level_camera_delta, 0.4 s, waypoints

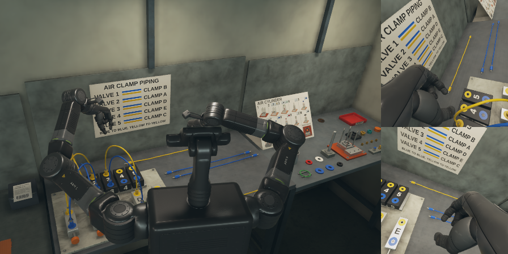R 34 772 1155, -23 97 -7, -27 0 96, 13, tips 15 27 124, 15 67 125, 7 44 74, -10 40 66, -22 39 60. L -325 772 1228, 25 96 -10, -37 0 -93, 14, tips 15 -27 125, 15 -67 126, 6 -44 74, -10 -40 66, -21 -39 59. Base. Camera 1110, 3 52 86, 100 -5 0

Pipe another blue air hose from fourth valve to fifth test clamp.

R501500501t500500500i500500500m500500500r500500499l500500500 L501500500500500500499t500500500i500500500m500500500r500500500l501500500 B511389568
